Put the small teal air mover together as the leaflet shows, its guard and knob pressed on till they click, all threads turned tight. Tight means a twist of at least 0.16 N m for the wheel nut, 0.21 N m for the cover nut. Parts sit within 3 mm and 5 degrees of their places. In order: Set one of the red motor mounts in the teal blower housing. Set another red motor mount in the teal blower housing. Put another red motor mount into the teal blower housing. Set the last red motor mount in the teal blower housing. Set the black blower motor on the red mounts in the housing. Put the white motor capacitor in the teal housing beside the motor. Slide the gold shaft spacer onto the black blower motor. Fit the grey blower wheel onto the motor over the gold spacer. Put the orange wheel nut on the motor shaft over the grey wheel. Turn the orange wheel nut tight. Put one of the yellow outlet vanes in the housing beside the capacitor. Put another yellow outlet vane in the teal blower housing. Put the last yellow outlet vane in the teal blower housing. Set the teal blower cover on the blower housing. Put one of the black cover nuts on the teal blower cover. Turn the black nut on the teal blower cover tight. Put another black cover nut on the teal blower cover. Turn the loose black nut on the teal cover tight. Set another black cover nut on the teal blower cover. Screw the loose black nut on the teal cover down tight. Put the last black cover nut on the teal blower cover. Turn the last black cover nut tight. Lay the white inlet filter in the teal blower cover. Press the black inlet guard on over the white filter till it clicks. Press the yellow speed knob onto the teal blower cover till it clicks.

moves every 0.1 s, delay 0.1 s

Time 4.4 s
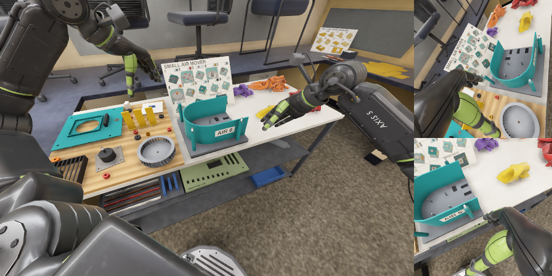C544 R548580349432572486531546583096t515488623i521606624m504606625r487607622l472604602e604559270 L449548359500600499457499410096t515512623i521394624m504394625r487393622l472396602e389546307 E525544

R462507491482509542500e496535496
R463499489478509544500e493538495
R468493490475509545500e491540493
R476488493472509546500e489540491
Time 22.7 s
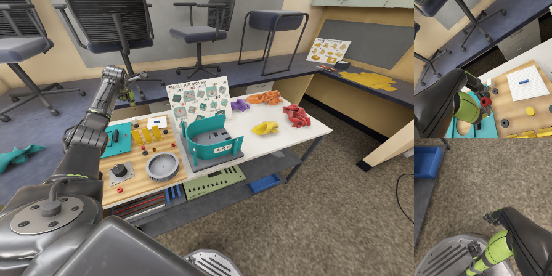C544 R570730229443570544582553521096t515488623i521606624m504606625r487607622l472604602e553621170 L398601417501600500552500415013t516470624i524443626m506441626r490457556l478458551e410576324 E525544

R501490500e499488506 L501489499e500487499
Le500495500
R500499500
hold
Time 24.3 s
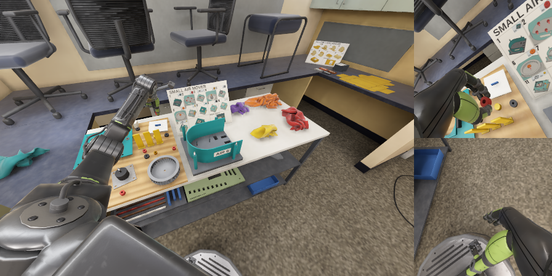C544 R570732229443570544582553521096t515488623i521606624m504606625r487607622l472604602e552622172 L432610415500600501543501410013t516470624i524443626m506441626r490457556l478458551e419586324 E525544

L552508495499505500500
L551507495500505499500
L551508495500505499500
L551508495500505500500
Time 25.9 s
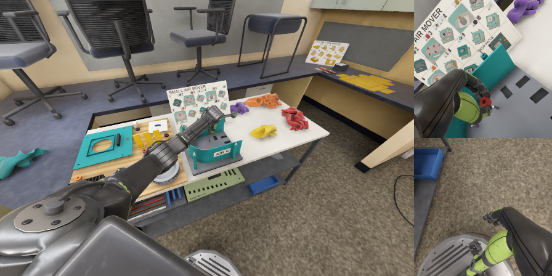C544 R569732229443569544582553521096t515488623i521606624m504606625r487607622l472604602e551623172 L503642409499600500520500402013t515470624i524444625m506441625r490457556l478458551e459597325 E525544

L499511499
R500499499 L500503499
hold
hold
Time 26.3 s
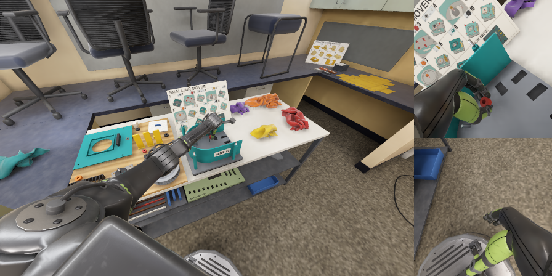C544 R569732229443569544582553521096t515488623i521606624m504606625r487607622l472604602e552623172 L503649409500600500520500402013t515470624i524444625m506441625r490457556l478458551e461598324 E525544

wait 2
L498499499
hold
L498499499
hold
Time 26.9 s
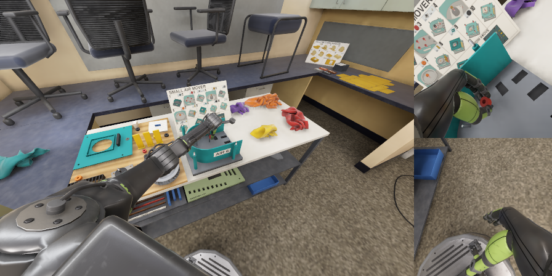C544 R569732229443569544582553521096t515488623i521606624m504606625r487607622l472604602e552623172 L503649409500600500520500402013t515470624i524444625m506441625r490457556l478458551e460598324 E525544

hold
hold
L497499499
L495499500
L495501500
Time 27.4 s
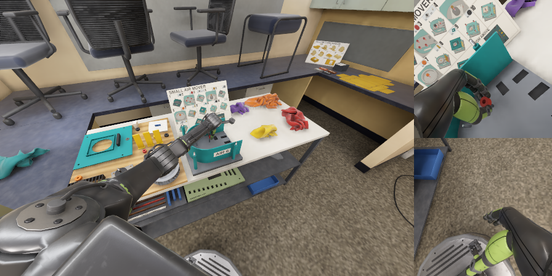C544 R569732229443569544582553521096t515488623i521606624m504606625r487607622l472604602e552623172 L502649409500600500520500402013t515470624i524444625m506441625r490457556l478458551e460598324 E525544

L497502500
L498502499
hold
hold
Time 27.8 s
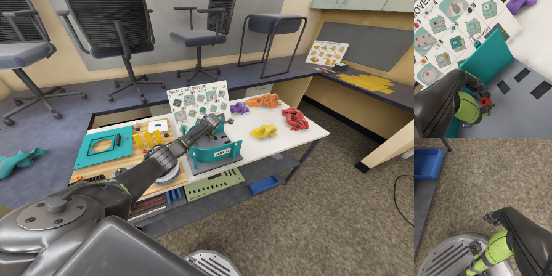C544 R569732229443569544582553521096t515488623i521606624m504606625r487607622l472604602e552623172 L501650409500600500520500402013t515470624i524444625m506441625r490457556l478458551e459599324 E525544

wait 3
L499500499
L499502499
L499504499
L500505499
L500505500
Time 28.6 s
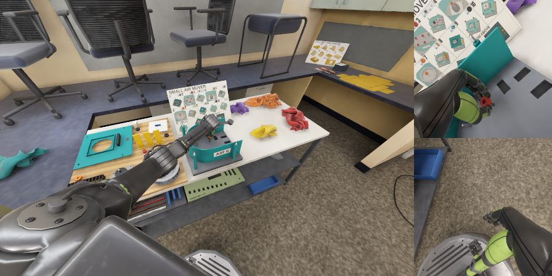C544 R569732229443569544582553521096t515488623i521606624m504606625r487607622l472604602e552623172 L501651409500600500520500402013t515470624i524444625m506441625r490457556l478458551e459599324 E525544

L500505500
L500504499
L499504499
L499505499
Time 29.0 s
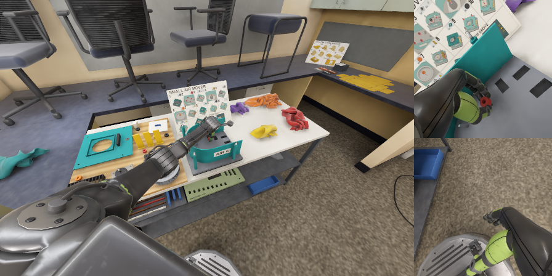C544 R569732229443569544582553521096t515488623i521606624m504606625r487607622l472604602e552623172 L501654409500600500520500402013t515470624i524444625m506441625r490457556l478458551e460599323 E525544

L500505499
L500505499
L500505499
L500504499
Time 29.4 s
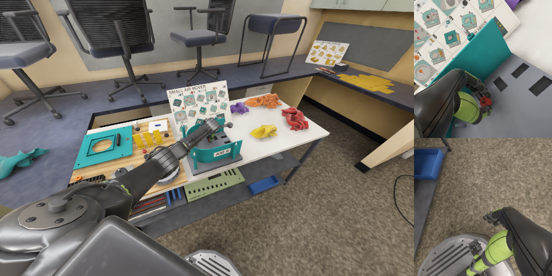C544 R569732229443569544582553521096t515488623i521606624m504606625r487607622l472604602e552623172 L501656409500600500520500402013t515470624i524444625m506441625r490457556l478458551e460600323 E525544

L500502499
L500502500
L500502499
L500501499
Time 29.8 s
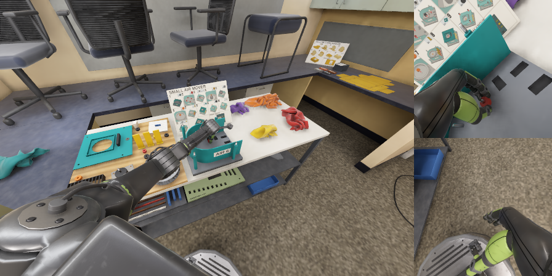C544 R569732229443569544582553521096t515488623i521606624m504606625r487607622l472604602e552623172 L501658409500600500520500402013t515470624i524444625m506441625r490457556l478458551e461600323 E525544

hold
L499500499
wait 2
Lt500494499i499503499m500503499
Lt500501500i500501500m500501500
Lt500502500i500498500m500498500
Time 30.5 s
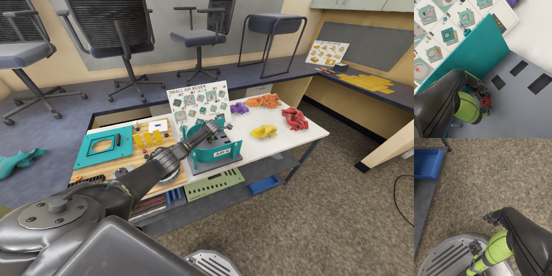C544 R569732229443569544582553521096t515488623i521606624m504606625r487607622l472604602e552623172 L501659409500600500520500402013t515470624i524444625m506441625r490457556l478458551e461600323 E525544

Lt500504500i500496500m500496500
Lt500508500i500486500m500490500r500501502l500501501
Lt500509500i500485499m500490500r500503503l501503503
Lt500509500i500486499m500494500r500502506l500501504
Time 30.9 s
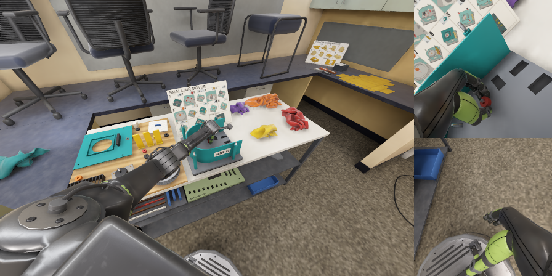C544 R569732229443569544582553521096t515488623i521606624m504606625r487607622l472604602e552623172 L501659409500600500520500402021t515473624i524439626m506436625r490457556l478458551e461600323 E525544

Lt500507500i499495500r500501504l500501503
L500495500i499501500m501500500r500500503l500499504
L499486499t500497500i499499500r500500505l501501505
L495474497t500496500
